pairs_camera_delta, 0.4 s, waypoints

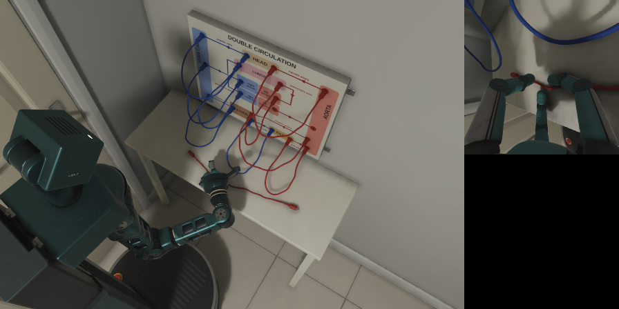R -79 68 1393, -19 -33 93, 10 93 35, 27, tips 0 -22 153, 18 10 152, -19 11 153. Base. Camera 1262, -2 -50 -87

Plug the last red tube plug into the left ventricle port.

position x=-22 y=+23 z=-22 rotation rx=-0.2 ry=-0.3 rz=+0.1 grip=+4 thumb thumb_x=+0 thumb_y=-1 thumb_z=+0 index index_x=+5 index_y=+3 index_z=+1 middle middle_x=-1 middle_y=+0 middle_z=+0
